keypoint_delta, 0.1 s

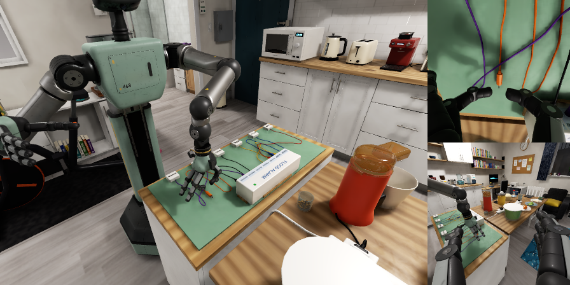R -407 243 439, 98 15 -10, -9 -8 -99, 126, tips 0 -75 145, 23 74 147, 0 74 147, -23 74 147. L -46 571 598, 6 99 -14, 78 4 62, 21, tips 0 20 129, 23 -102 129, 0 -18 130, -23 -103 129. Base. Camera 624, -2 53 85, 100 4 0

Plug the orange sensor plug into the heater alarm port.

R500500500500500500500500500 L498517499497499498505500503t500501500i500500500m500500500r500500500 B500500500
